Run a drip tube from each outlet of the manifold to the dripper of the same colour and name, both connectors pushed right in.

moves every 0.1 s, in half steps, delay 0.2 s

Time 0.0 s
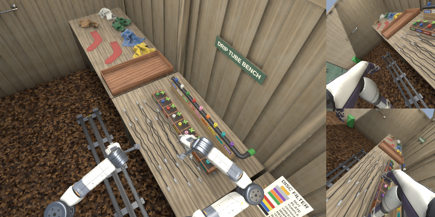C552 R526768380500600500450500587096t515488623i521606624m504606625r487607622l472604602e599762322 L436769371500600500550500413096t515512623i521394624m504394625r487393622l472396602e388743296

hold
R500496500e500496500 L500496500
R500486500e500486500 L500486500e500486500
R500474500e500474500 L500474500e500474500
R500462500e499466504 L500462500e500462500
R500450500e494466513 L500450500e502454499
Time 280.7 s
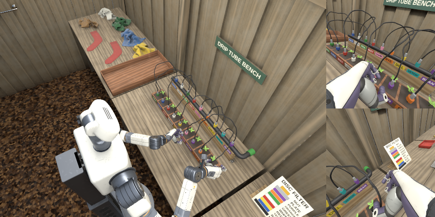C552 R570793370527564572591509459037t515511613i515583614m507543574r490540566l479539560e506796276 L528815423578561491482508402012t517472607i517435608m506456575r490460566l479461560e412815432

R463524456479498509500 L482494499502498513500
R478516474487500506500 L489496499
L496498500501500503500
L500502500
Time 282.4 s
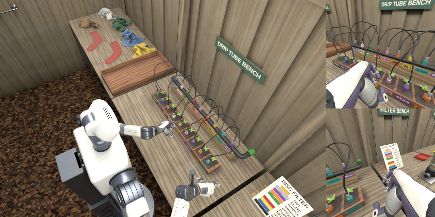C552 R559802348523575562596491475038t515511613i515583614m507543574r490540566l479539560e494778248 L513807433569572491472515405012t517472607i517435608m506456575r490460566l479461560e404811444

R496506479499492490500 L481488521
hold
hold
hold
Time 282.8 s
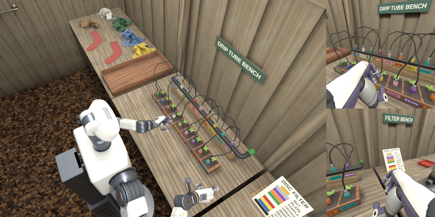C552 R557803342525574563597482483038t515511613i515583614m507543574r490540566l479539560e488769240 L507803439567573490466518408012t517472607i517435608m506456575r490460566l479461560e396805453

hold
hold
hold
L499502502
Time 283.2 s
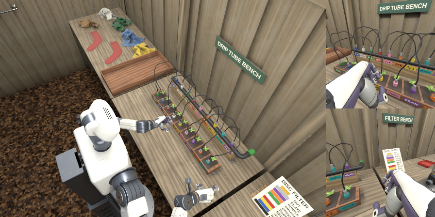C552 R558803342525574563597482483038t515511613i515583614m507543574r490540566l479539560e488769240 L507803439567573490466518408012t517472607i517435608m506456575r490460566l479461560e396805453

hold
hold
hold
hold
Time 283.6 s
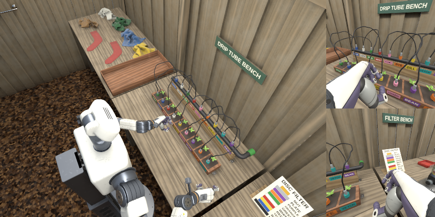C552 R558803342525574563597482483038t515511613i515583614m507543574r490540566l479539560e488769240 L507803440567573490466518408012t517472607i517435608m506456575r490460566l479461560e396805453

hold
hold
hold
hold
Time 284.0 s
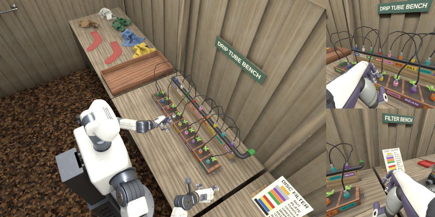C552 R558803342525574563597482483038t515511613i515583614m507543574r490540566l479539560e488769240 L507803440567573490466518408012t517472607i517435608m506456575r490460566l479461560e396805453

hold
hold
hold
hold
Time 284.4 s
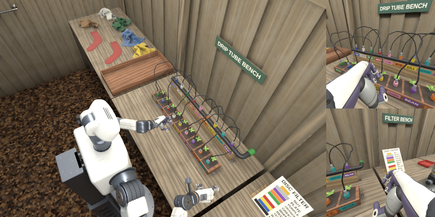C552 R558803342525574563597482483038t515511613i515583614m507543574r490540566l479539560e488769240 L507803440567573490466518408012t517472607i517435608m506456575r490460566l479461560e396805453

done
